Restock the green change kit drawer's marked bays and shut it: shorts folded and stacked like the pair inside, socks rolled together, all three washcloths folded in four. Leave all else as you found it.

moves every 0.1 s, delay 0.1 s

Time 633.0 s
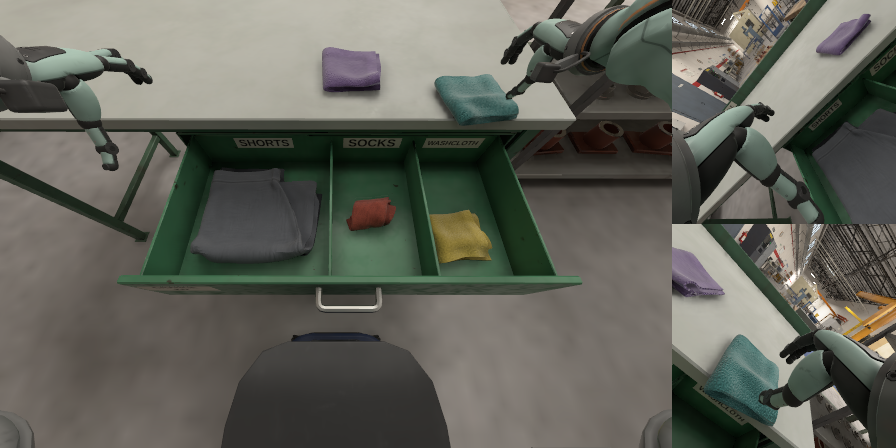C565 R578562348501594534502466594053t513506604i518572605m503572605e623548255 L433554311500600509500509400081t513531589i518390590m503390591e373548257 E500545

R500500496502500500500
R501501493504499500500
R502504489506499500500
R502507486509498501500t500501500i500499500m500499500
R503509485511498501500
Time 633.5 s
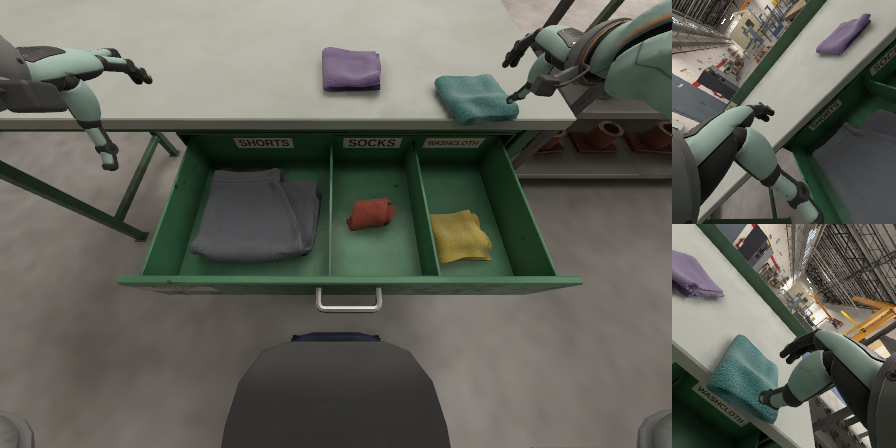C565 R578564345501592539501461592053t513506604i518572605m503572605e626548251 L433554311500600509500509400081t513531589i518390590m503390591e373548257 E500545

R503511485512498500500t500502500m500500501
R503512487513497500500t500501500i500499500m500499500
R503513491513497501500t500502500
R503514495513498501500t499500500m500499500
R503514498514498501500
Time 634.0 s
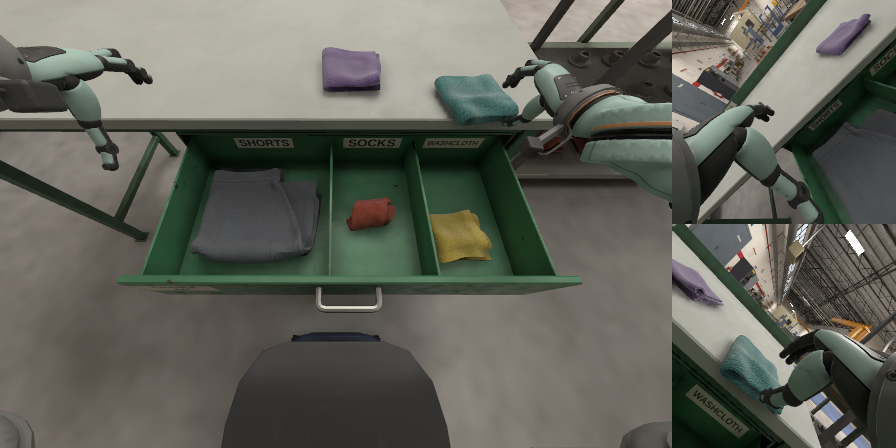C565 R579570339498580559497441580050t513508604i518571605m503571605e630554238 L433554311500600509500509400081t513531589i518390590m503390591e373548257 E500545

R504514501514498501500
R504514504513498501500
R504514506512499501500
R503512507510499500500
R502508506507499500500
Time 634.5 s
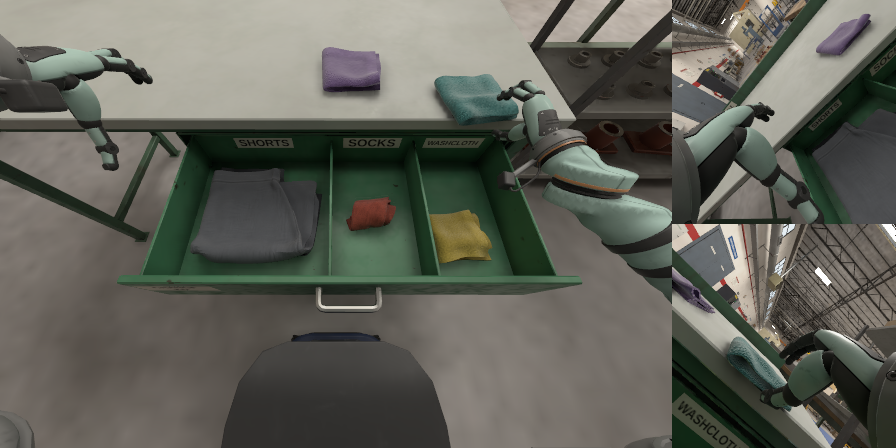C565 R581578342494563577495423563050t512508604i518571605m503571605e626576231 L433554311500600509500509400081t513531589i518390590m503390591e373548257 E500545

R501504504504500500500
R500501501502500500500
hold
hold
hold
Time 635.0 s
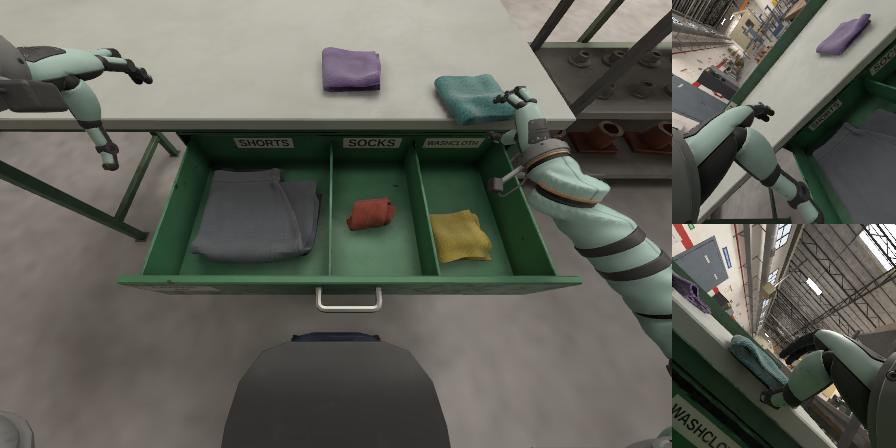C565 R582581344493558581495418557050t512508604i518571605m503571605e622584230 L433554311500600509500509400081t513531589i518390590m503390591e373548257 E500545

hold
R500498500
R499498500
hold
R500498499
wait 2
R500498500
R500499502
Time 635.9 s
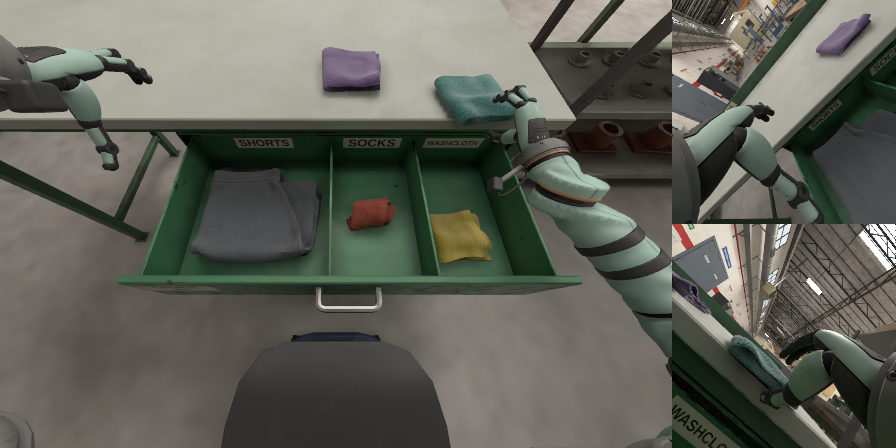C565 R582581344493558581495418558050t512508604i518571605m503571605e622584230 L433554311500600509500509400081t513531589i518390590m503390591e373548257 E500545

R500500505
R499501507
R499503507
R500504507
R500504506
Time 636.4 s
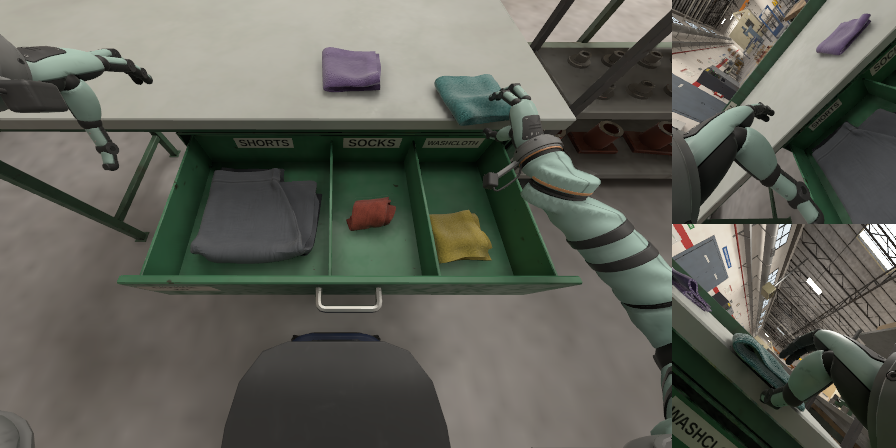C565 R582582348493558581495418558050t512508604i518571605m503571605e621585233 L433554311500600509500509400081t513531589i518390590m503390591e373548257 E500545

R500504505e496503506
R500505503e496504504
R500507502e496506502
R500506500e496506501
R500504499e497505500
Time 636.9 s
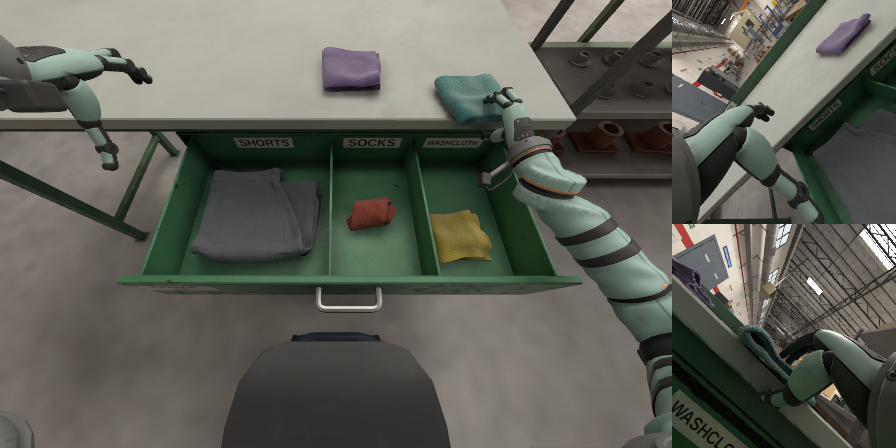C565 R582586350493558581495418557050t512508604i518571605m503571605e619587235 L433554311500600509500509400081t513531589i518390590m503390591e373548257 E500545

R500502496e498503498
R500500492e500501496
R500498490i500499500e501500494
R500498490e502501494
R500499492m500499500e501501495
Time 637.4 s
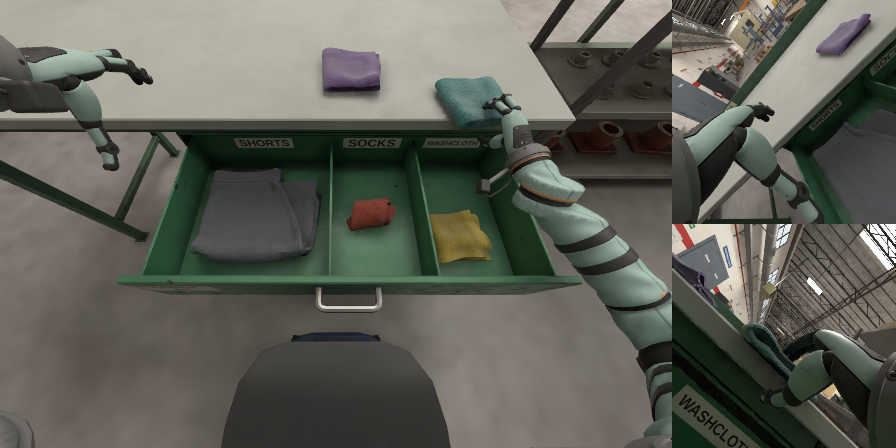C565 R582587347493558581495418557051t512508604i518571605m503571605e618588232 L433554311500600509500509400081t513531589i518390590m503390591e373548257 E500545

R500499494t500503500i500497500m500497500e500501497
Rt500505500i500495500m500495500e500500499
R500497498t500505500i500495500m500495500
R500496500t500505500i500495500m500495500
R500496501t500504500i500495500m500495500
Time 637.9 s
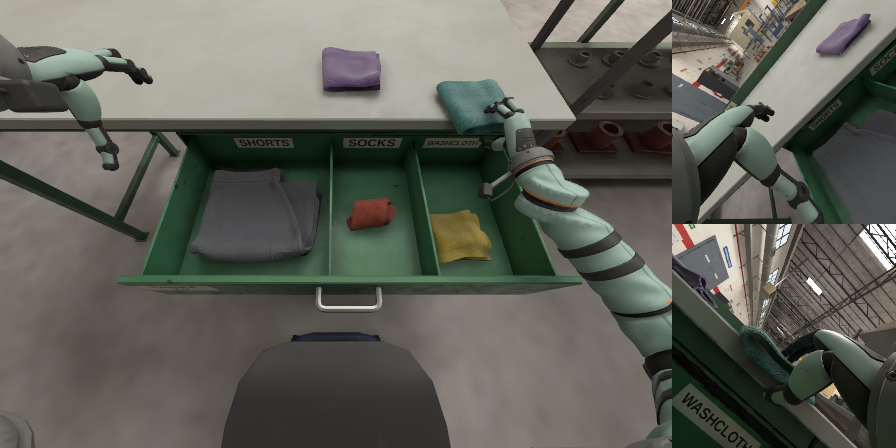C565 R582587345493558581495418557043t512512604i518568605m503568605e619588230 L433554311500600509500509400081t513531589i518390590m503390591e373548257 E500545

R500496501t500504500i500495500m500495500
R500496501t500504500i500495500m500495500
R500496501i500495500m500494500
R500496501t500504500i500495500m500494500
R500496501i500495500m500494500
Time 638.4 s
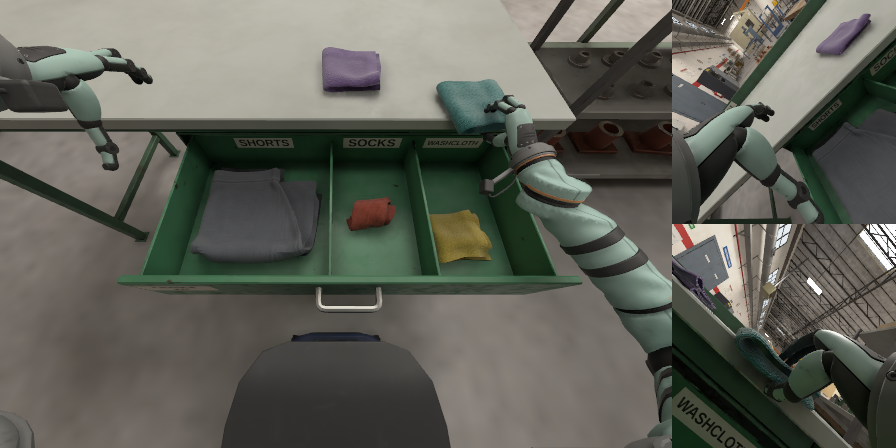C565 R582585346493558581495418557032t513517604i518562605m503561606e620587232 L433554311500600509500509400081t513531589i518390590m503390591e373548257 E500545

R500496501t500504500i500494500m500494499
R500496501t500504500i500494500m500494499
R500496501t500504500i500494499m500494499
R500496501t500504500i500493500m500494500
R500496500t500504500m500495500
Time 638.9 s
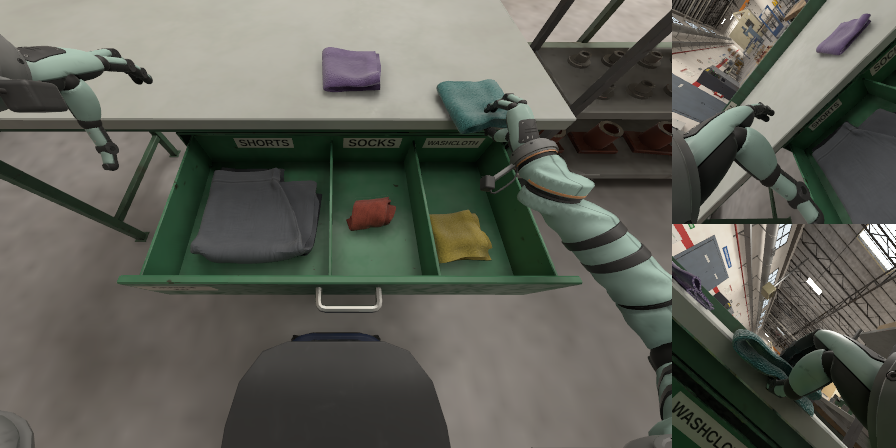C565 R582584348493558581495418557019t513522604i518555605m503554605e620586233 L433554311500600509500509400081t513531589i518390590m503390591e373548257 E500545

R500497500t500504500i500495500m500494500
R499497501t500505500i500493499m500494499
R499497500t500505500i500493499m500493499
Rt500506499i500493499m500493499
Rt500503499i500493499m500493499
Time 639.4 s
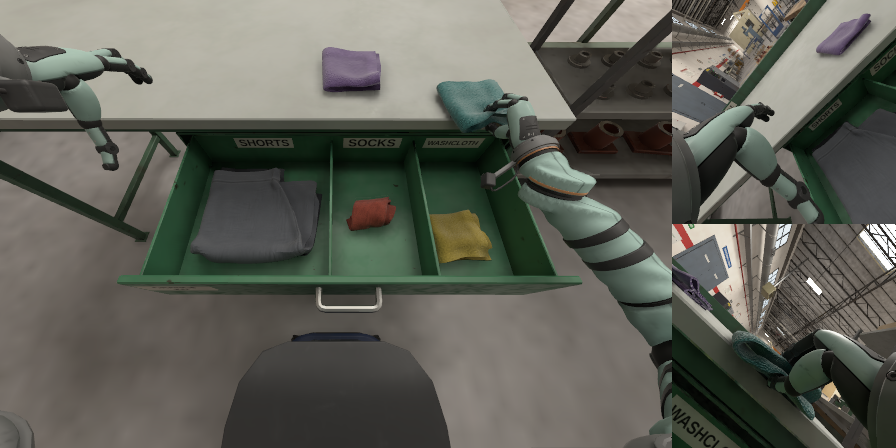C565 R582583348493558581495418557010t513526605i518549606m503549606e620585234 L433554311500600509500509400081t513531589i518390590m503390591e373548257 E500545

Rt500502499i500492499
Rt501511497i499492497m501495497
R500499500t503527490i498484492m501490494
Rt505540480i497476486m501486492
Rt506540477i497474484m501485491
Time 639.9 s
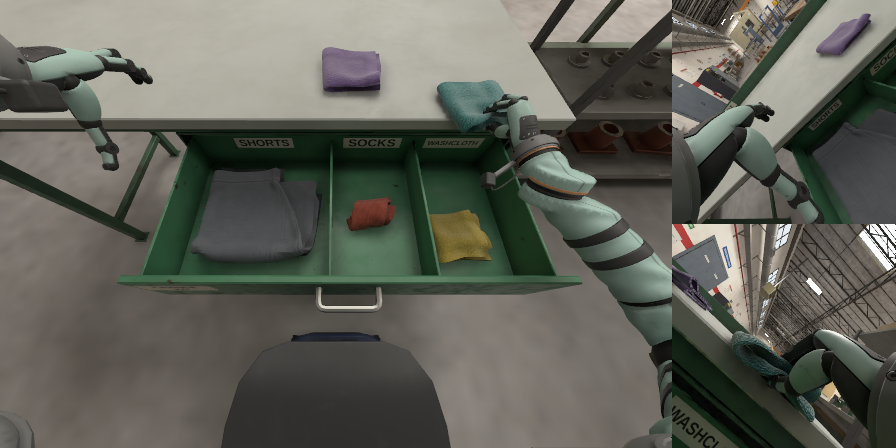C565 R582583348493558581495418557006t512527605i518546606m503547606e620585234 L433554311500600509500509400081t513531589i518390590m503390591e373548257 E500545

hold
Rt505538478i497474485
hold
Rt505538478m499484491
R501499499i497473484m499483491
R501497498
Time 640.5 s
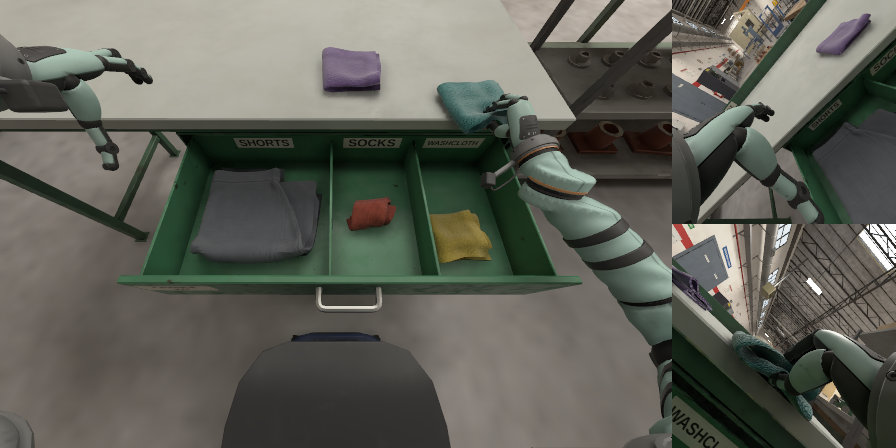C565 R581583348493558581495418557005t513529604i518546606m505547606e620585234 L433554311500600509500509400081t513531589i518390590m503390591e373548257 E500545

R500493497
R499488495500501500500
R499484492499501500500
R499482488498501500500
R499483486498502500500
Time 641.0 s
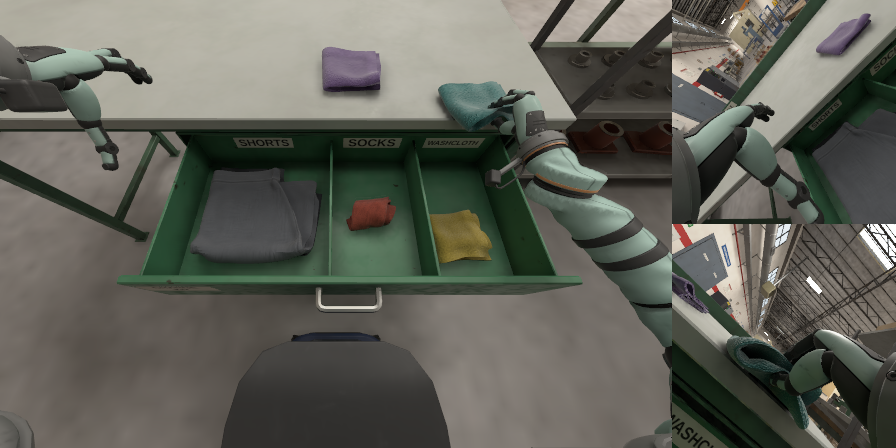C565 R581579346494558581495419558005t512529604i518546606m502547606e622582233 L433554311500600509500509400081t513531589i518390590m503390591e373548257 E500545

R499486483498502500500e509484495
R499488480497502500500e510483493
R498489478496502500500
R498491477496502500500
R498493476496502499500t506539478
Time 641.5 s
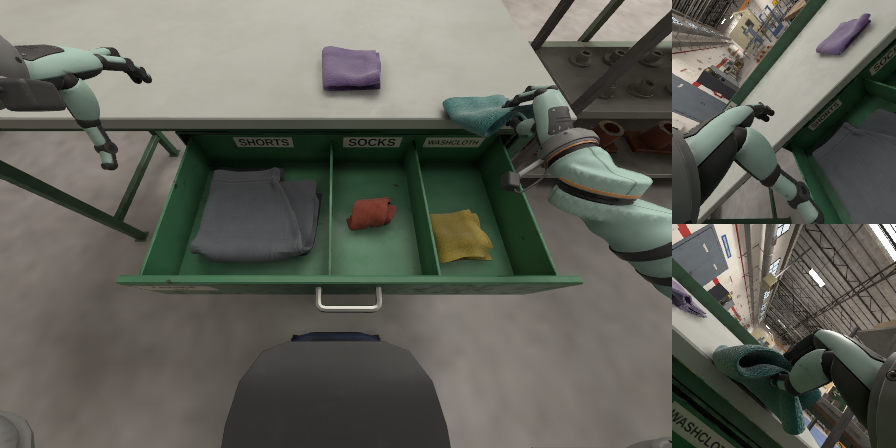C565 R580572336497563578498422563005t512529604i518545606m502547606e628572229 L433554310500600509500509400081t513531589i518390590m503390591e373548257 E500545

R498495476496502499500
R498498477495501500500
R498501478493501500500i497473485
R498504477493501500500e505485490
R498507477493501500500m502483491
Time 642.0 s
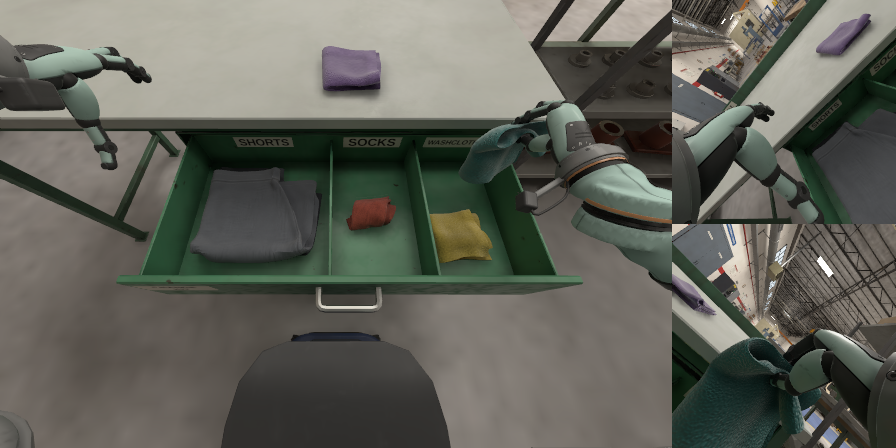C565 R579571324499570571499429570005t512528604i518545606m502547606e631566222 L433554311500600509500509400081t513531589i518390590m503390591e373548257 E500545

R500510478492502500500t507540477i497473484e504482491
R502511480493502500500e507432501
R501511484493502499500e501396516
R497513488492501499500e491417523
R497514491493500500500e490456518
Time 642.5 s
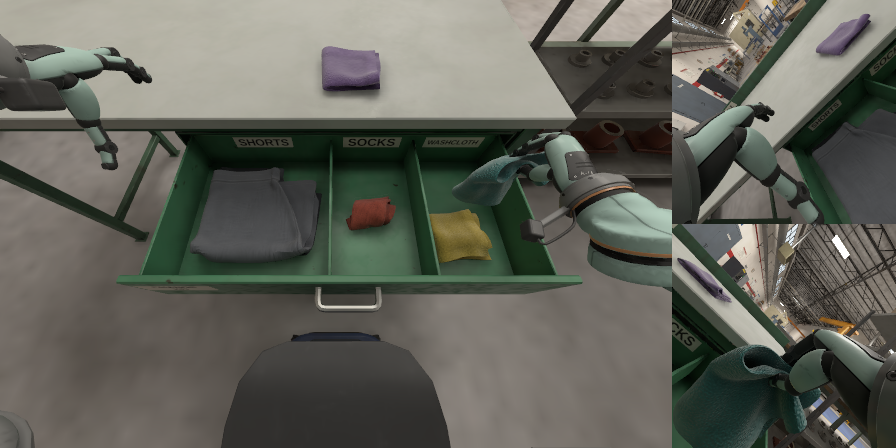C565 R579578313502579561501439579005t512527605i518544606m504546606e633538220 L433554311500600509500509400081t513531589i518390590m503390591e373548257 E500545

R499516493494500501500
R502518494494500500500e487471521
R502520495494500500500e483469527
R500519496495500500500e482475528
R499516497496500500500m501484491
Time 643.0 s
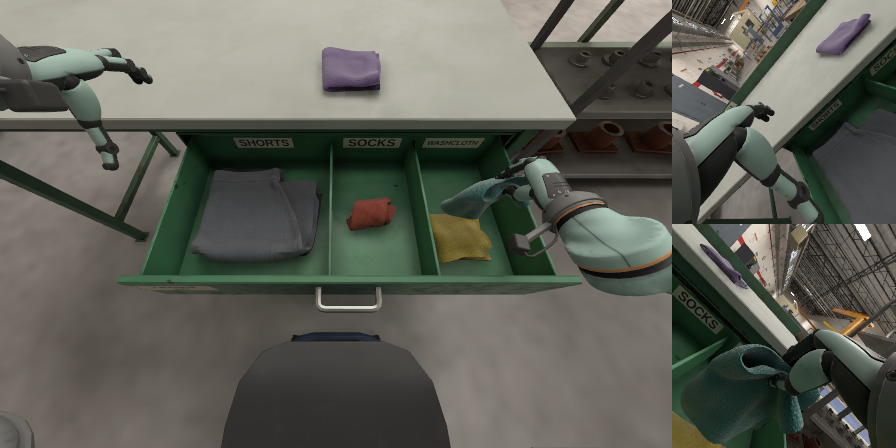C565 R578589309501586551502449586004t512527605i518543605m504545606e627520231 L433554311500600509500509400081t513531589i518390590m503390591e373548257 E500545

R500511498497500500500
R501506499498500500500
R500502499i497474485
hold
hold
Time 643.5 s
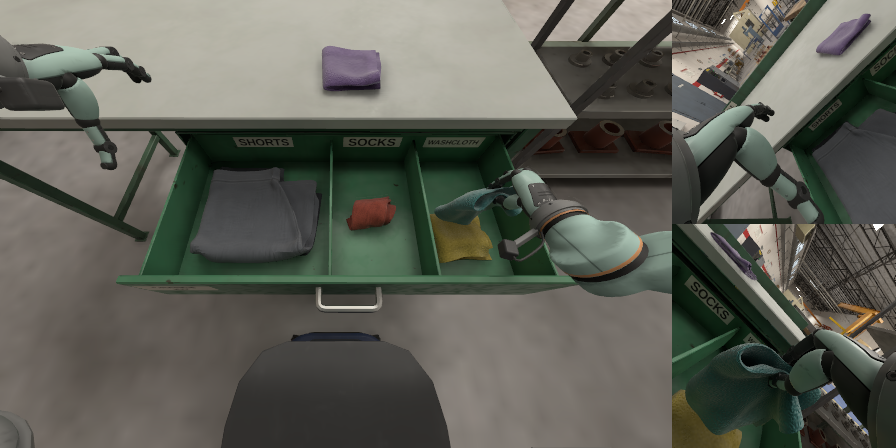C565 R578595308501588547502453588004t512527605i518543605m503545606e623515238 L433554310500600509500509400081t513531589i518390590m503390591e373548257 E500545

Rt507542476
hold
hold
R501498499
R502498498
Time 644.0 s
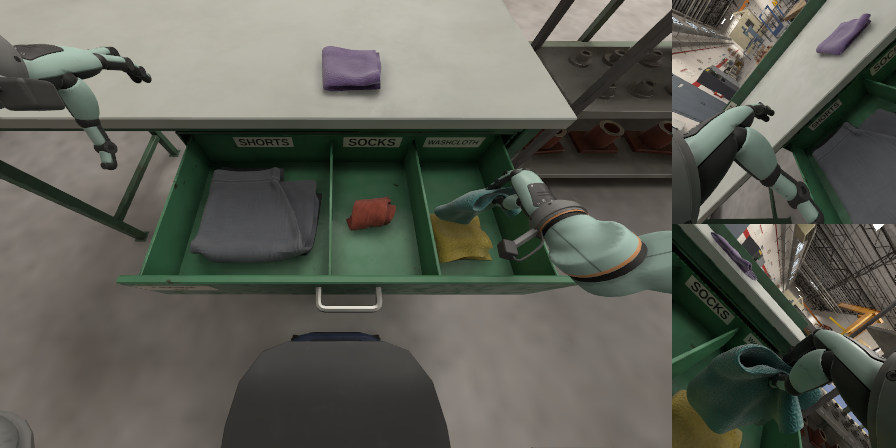C565 R578595308501588547502453588004t512527605i518543606m503545606e623515239 L433554311500600509500509400081t513531589i518390590m503390591e373548257 E500545

hold
hold
hold
hold
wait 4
R500498500
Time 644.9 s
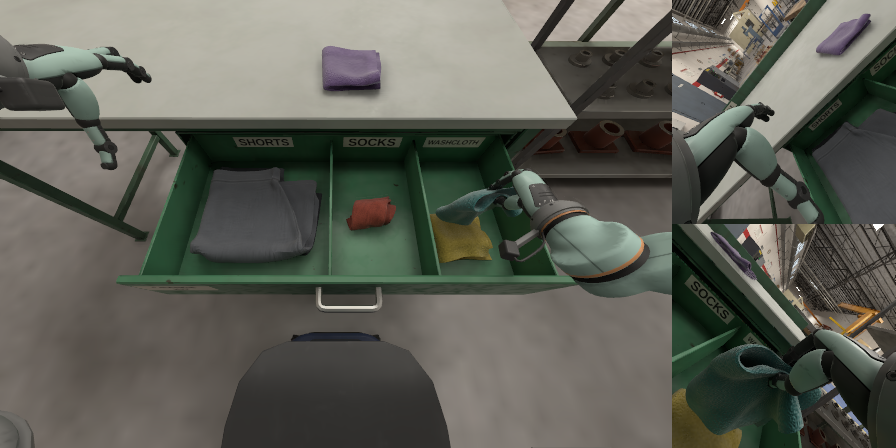C565 R579595308501588547502453588004t512527605i518543606m503545606e623516238 L433554311500600509500509400081t513531589i518390590m503390591e373548257 E500545

R500498501
R500498502501500500500
R501498504503500500500
R501499507505500500500
R501499509506500500500
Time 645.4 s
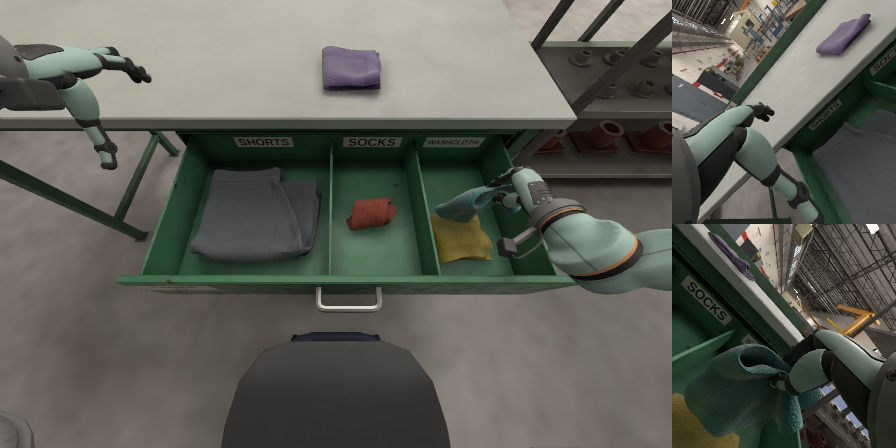C565 R579595310501587550502450587004t512527605i518543606m503545606e622515239 L433554311500600509500509400081t513531589i518390590m503390591e373548257 E500545

R501499510506500500500m502484491
R501499511506500500500i497474484
R500499510507500499500
R500500509507500500500e494508514
R500500508507500500500e497510511
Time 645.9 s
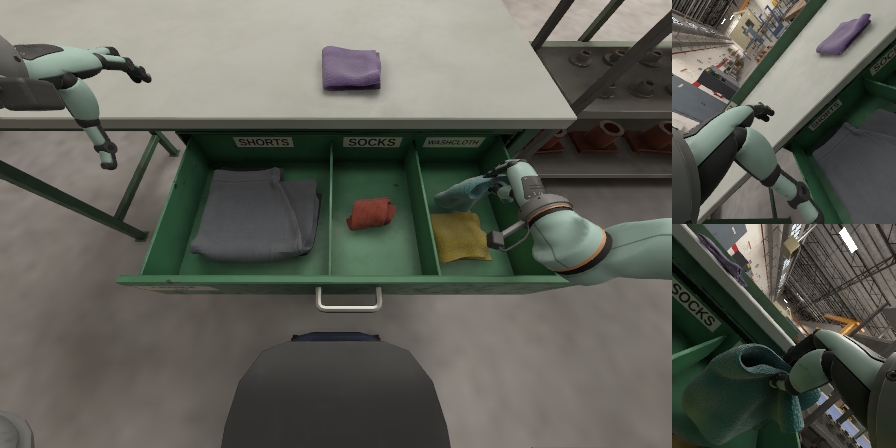C565 R579595317501580560501440580004t512527605i518543606m502545606e619516247 L433554310500600509500509400081t513531589i518390590m503390591e373548257 E500545

R500501508505500500500
R500503508504500500500i497473484
R500506509503500500500
R500508508503500500500t507542476
R500508506
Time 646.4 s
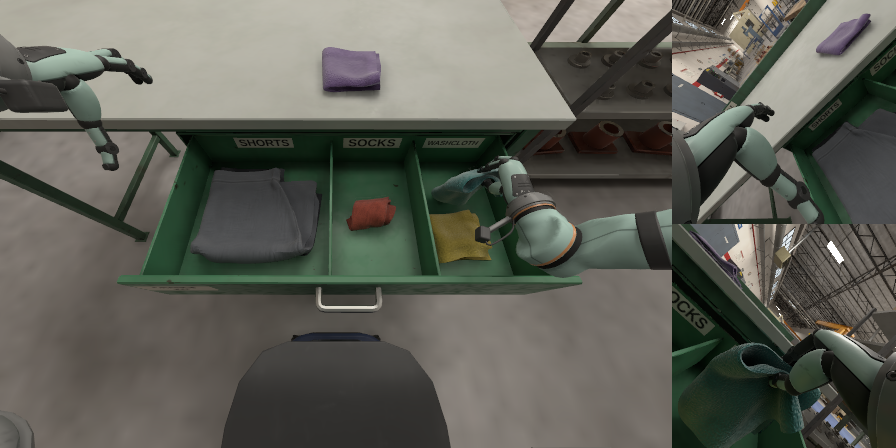C565 R579599322501575566501434575004t512527605i518543606m502545606e616521253 L433554311500600509500509400081t513531589i518390590m503390591e373548257 E500545

R500508502502500500500
R500508497500500500500
R500507493498500500500
R500505491497500500500
R500504489496500500500
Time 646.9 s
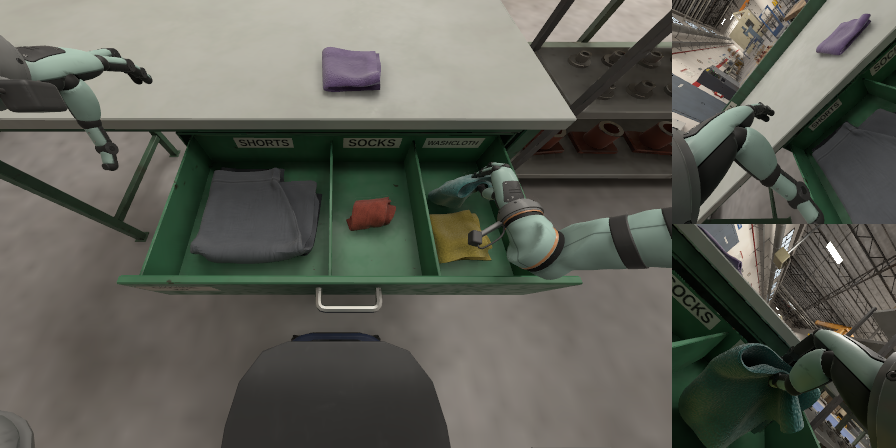C565 R579604322501575566501434575004t512527605i518543606m502545606e614524257 L433554311500600509500509400081t513531589i518390590m503390591e373548257 E500545

R500502488495500500500
R500501488495500500500
R500501488495500500500
R501501488495500500500
R501502488494500500500
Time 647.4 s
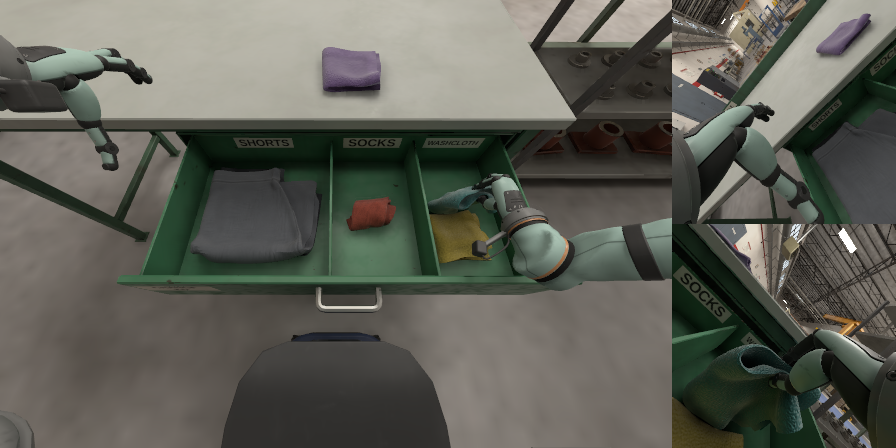C565 R579606316501581559501441581004t512527605i518543606m502545606e616523255 L433554311500600509500509400081t513531589i518390590m503390591e373548257 E500545

R501502489493500500500
R500502490493500500500
R500503490493500500500
R500503489493500500500e497496500
R500503489493500500500
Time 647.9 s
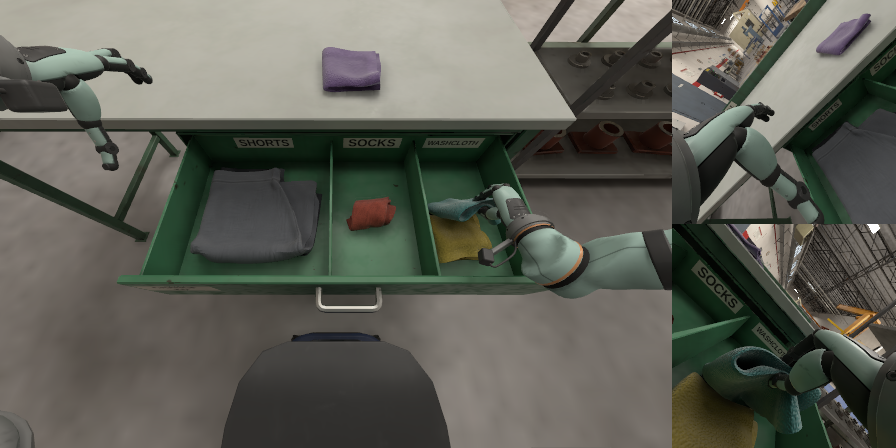C565 R579608310501588548501452588004t512526605i518543606m503544606e618521251 L433554311500600509500509400081t513531589i518390590m503390591e373548257 E500545

R500503491494500500500
R500503492495500500500
R500502494496500500500
R500500497497500500500
hold
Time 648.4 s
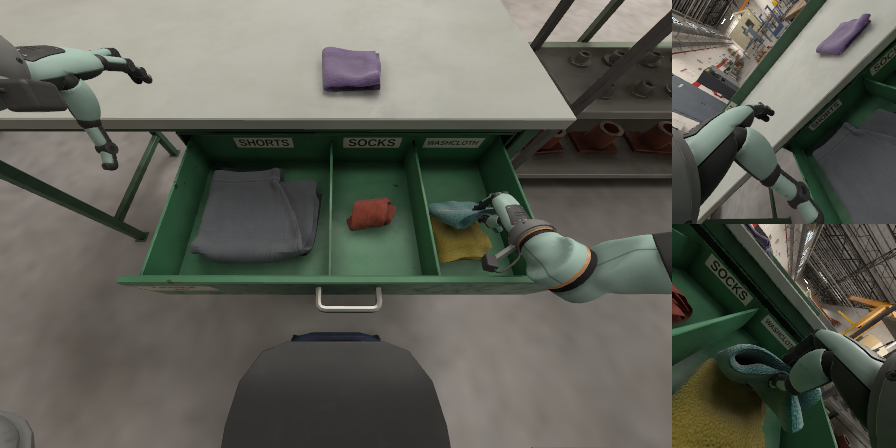C565 R579611305501592539502461592004t512526605i518542605m503544606e618519250 L433554311500600509500509400081t513531589i518390590m503390591e373548257 E500545

R500498499
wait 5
R499499500
hold
hold
hold
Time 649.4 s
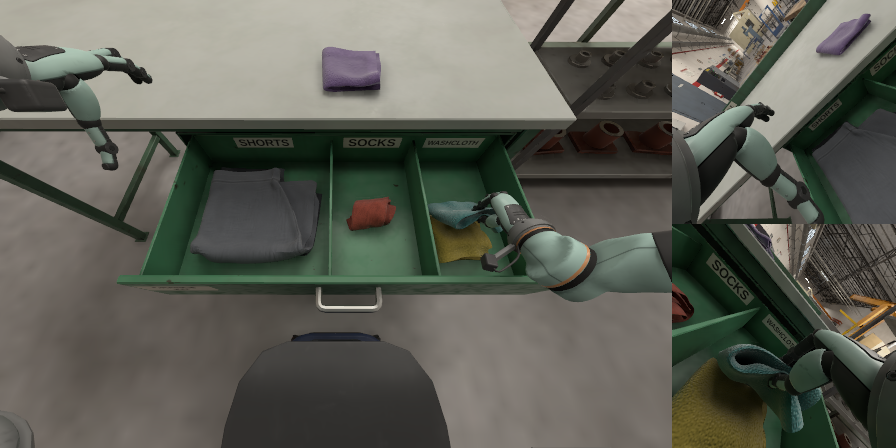C565 R579611306501592539501461592004t512526605i518542605m503544606e617519251 L433554311500600509500509400081t513531589i518390590m503390591e373548257 E500545

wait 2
R500499498499500500500
R500500496498500500500e502502498
R501502494496500500500e504501496
R501503492494500500500e503500496
R500504490492500500500e499499499
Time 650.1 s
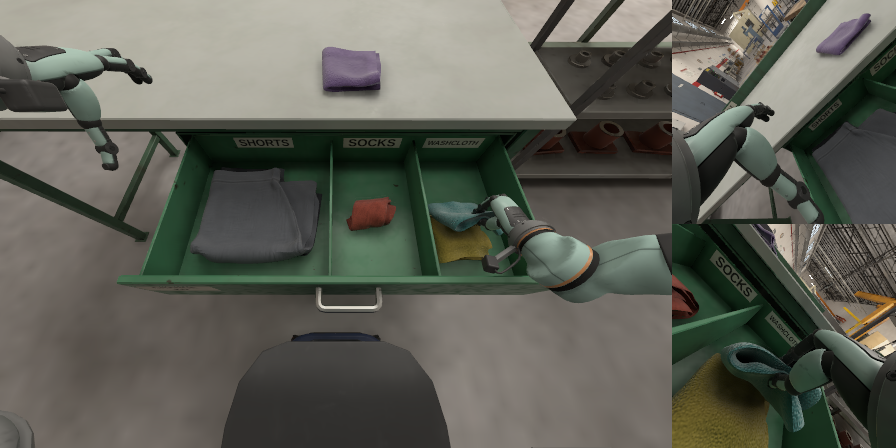C565 R579612304501594535502465594004t512526605i518542605m503544606e618520249 L433554311500600509500509400081t513531589i518390590m503390591e373548257 E500545

R500506489491500500500
R500506490491500500500
R500506490490500500500
R500507489490500500500
R500506490491500500500
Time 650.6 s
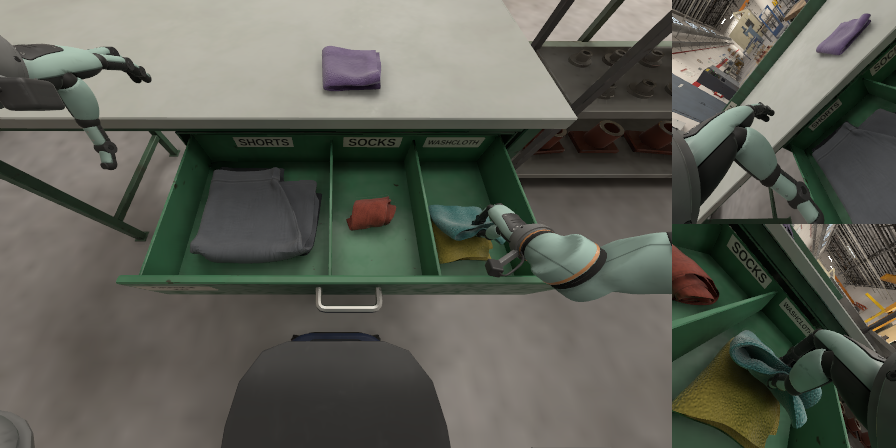C565 R579616298500598518502482598004t512526605i518542605m503543605e618517248 L433554310500600509500509400081t513531589i518390590m503390591e373548257 E500545

R500507490491500500500
R500507490491500500500e496498505
R500507492493500500500e497501505
R500506493494500500500e497503505
R500504495495500500500t507544475
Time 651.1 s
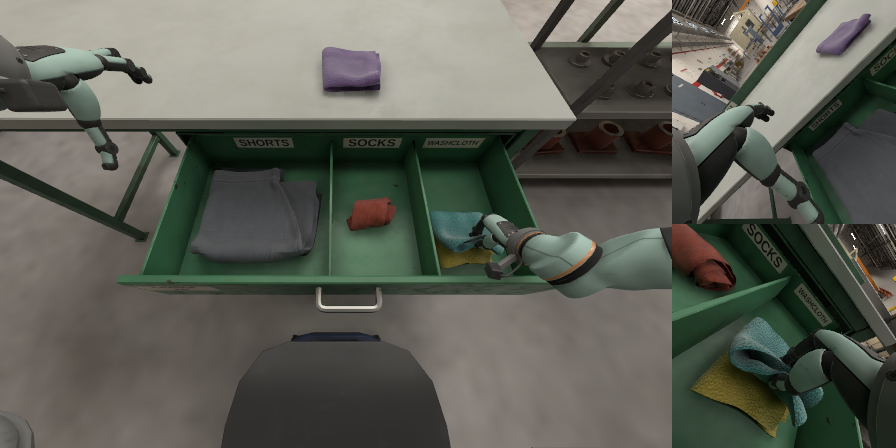C565 R579621293500600503502497600004t512525605i518542605m503543605e617517250 L433554311500600509500509400081t513531589i518390590m503390591e373548257 E500545

R500502497
hold
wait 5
Rt506539480i498480489m501490495
Rt502516495i500502500m501509501
Rt501484500i500529502m500528502
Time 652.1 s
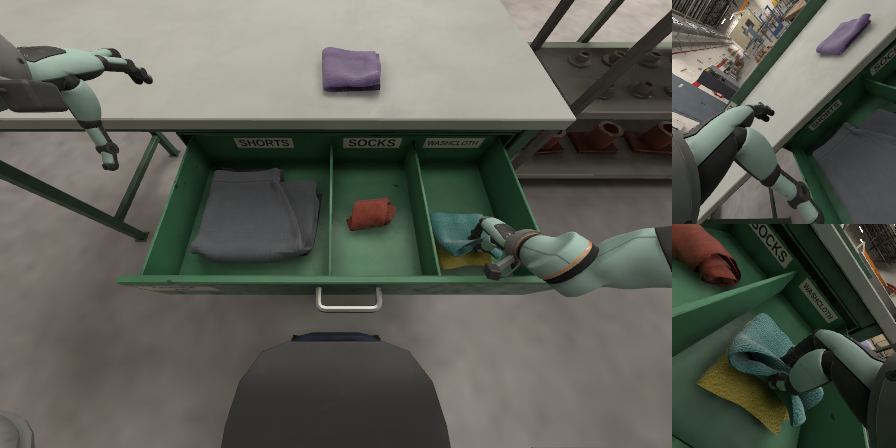C565 R579623292500600500502500600004t512525605i518542605m502543605e617517251 L433554311500600509500509400081t513531589i518390590m503390591e373548257 E500545

Rt501473499i500534501m501532501
Rt501467498i499532498m502530498
Rt500480498i500519497m502517498
Rt500493499i500508498m501507499
Ri500502500
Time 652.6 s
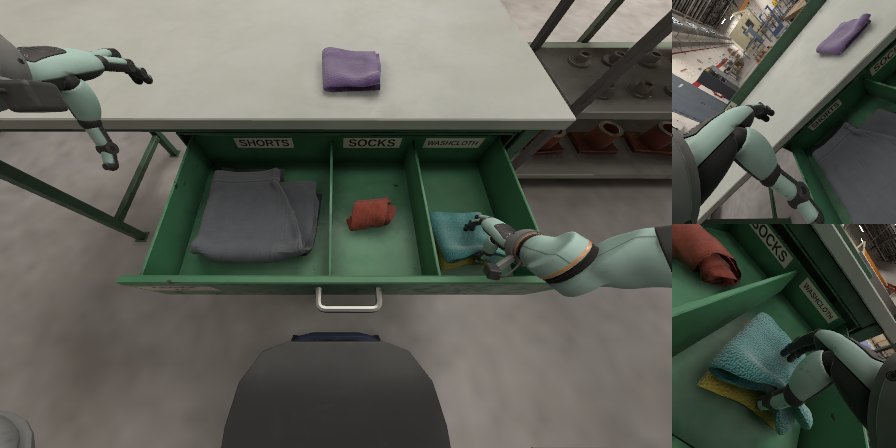C565 R579623292500600500502500600069t513498604i517579606m503579605e616517251 L433554311500600509500509400081t513531589i518390590m503390591e373548257 E500545

Rt500501500
Rt500501500
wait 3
R500496498499500500500
R500493498498500500500
R500488497496500500500
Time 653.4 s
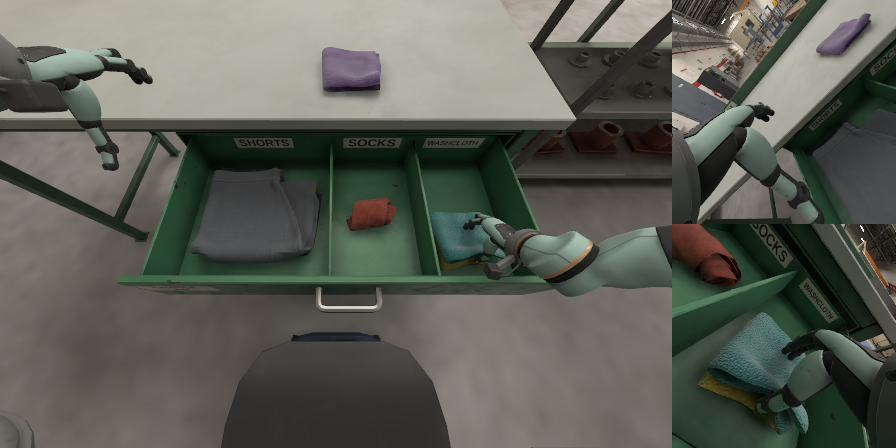C565 R579622292500600499502501600070t513498604i517581606m503581605e616517251 L433554311500600509500509400081t513531589i518390590m503390591e373548257 E500545

R501483497494500500500
R500479498494500500500e495479492
R500476500494500499500e494480491
R500476501495500499500e493480491
R500476501496500500500e492481491
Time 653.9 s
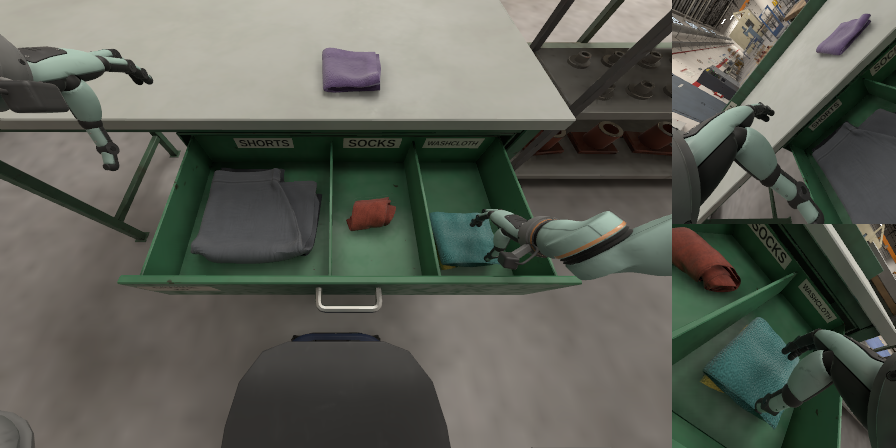C565 R579613291500599490502510599070t513498604i517581606m503581605e615508246 L433554311500600509500509400081t513531589i518390590m503390591e373548257 E500545

R500476502e494484490
R500477503501500500500e496487489
R499478505e496490491
R499479507501500500500e495491493
R499479509501500500500e495491495
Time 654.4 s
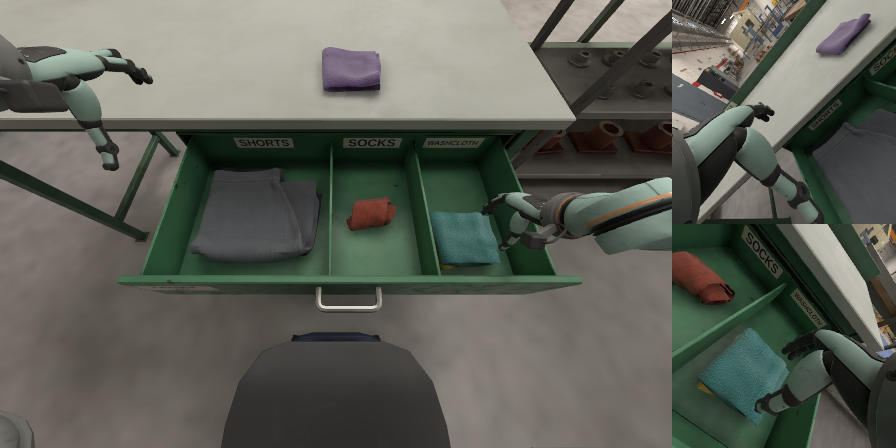C565 R579601293500599487501513599070t513498604i517581606m503581605e613500239 L433554311500600509500509400081t513531589i518390590m503390591e373548257 E500545

R498479511e495492497
R498479513502500500500e495494499
R498481513e496496500
R498481515e497498502
R497482517501500500500e498501504
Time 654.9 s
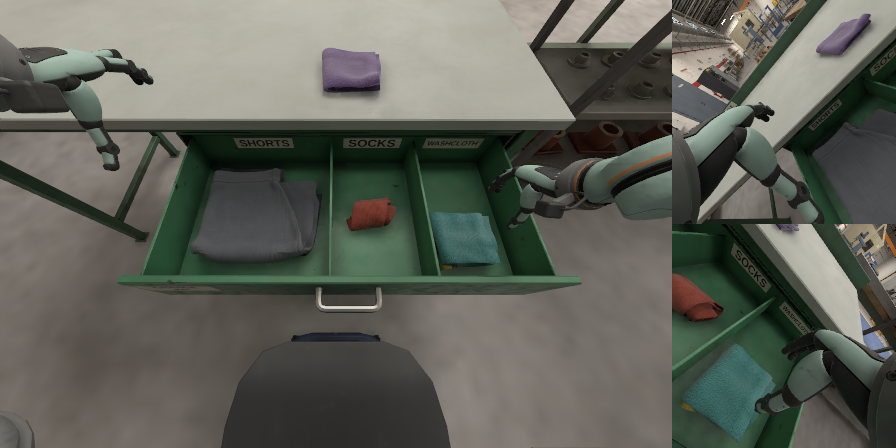C565 R578591300500599489502511599070t513498604i517581606m503581605e611496236 L433554311500600509500509400081t513531589i518390590m503390591e373548257 E500545

R497484517e500503505
R498486514501500500500e502505506
R499489510e503505505
R500493505501500500500e502504504
R500497502e501503503
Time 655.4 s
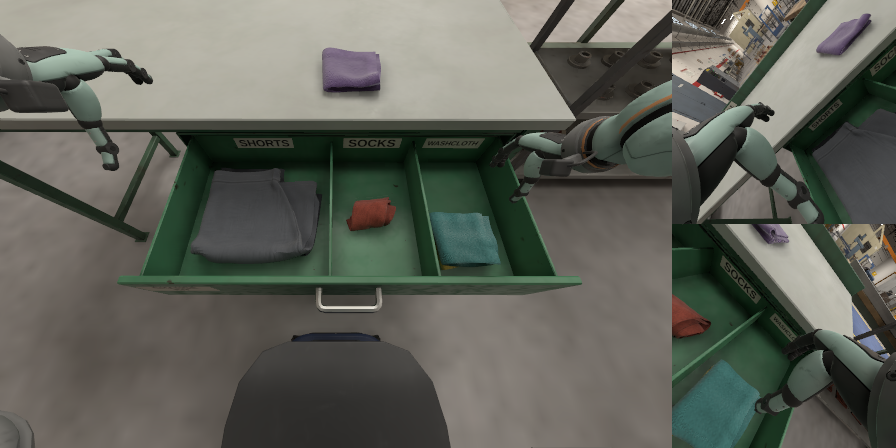C565 R576583309500600490501510600070t513498604i517581606m503581605e611497237 L433554311500600509500509400081t513531589i518390590m503390591e373548257 E500545

hold
hold
hold
R500498498
hold
Re506508502
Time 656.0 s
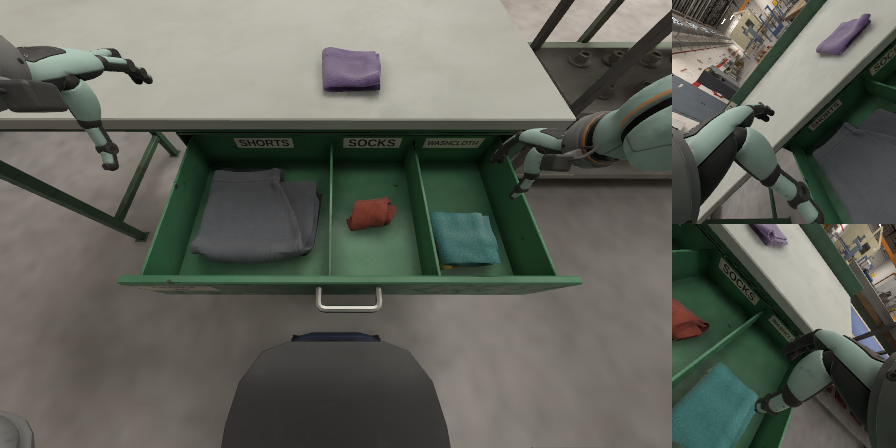C565 R576583309500600491501509600070t513498604i517581606m503581605e612498237 L433554311500600509500509400081t513531589i518390590m503390591e373548257 E500545

R500499499e517521501
Re521528500
Re517527500
Re512522500
Re509518501
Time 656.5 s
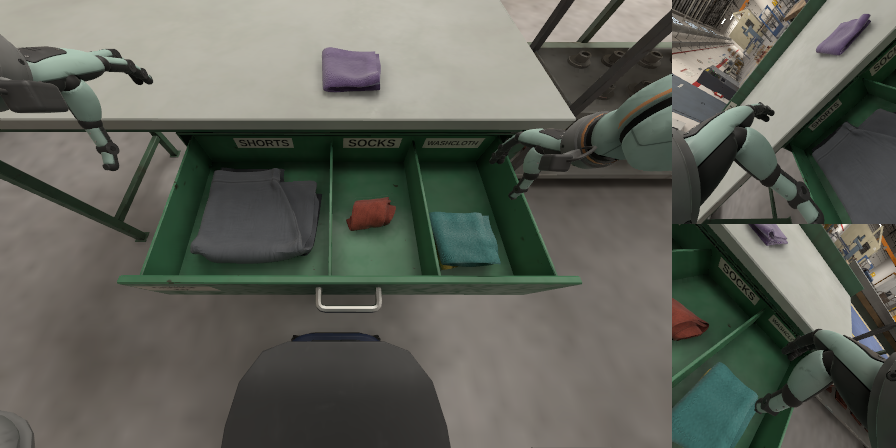C565 R576583309500600491502509600070t513498604i517581606m503581605e620508236 L433554311500600509500509400081t513531589i518390590m503390591e373548257 E500545

Re506514502
R500498498e504510501
Re503509502
Re502508503
Re502507502
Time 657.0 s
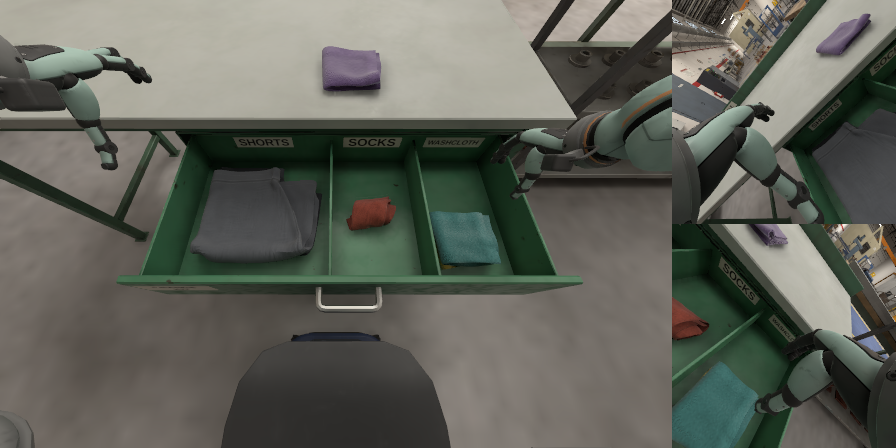C565 R576583309500600491502509600070t513498604i517581606m503581605e624517235 L433554311500600509500509400081t513531589i518390590m503390591e373548257 E500545

hold
hold
R500498499
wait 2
R499494502501500500500t500501500
R498489506t500504500i500499500m500497500
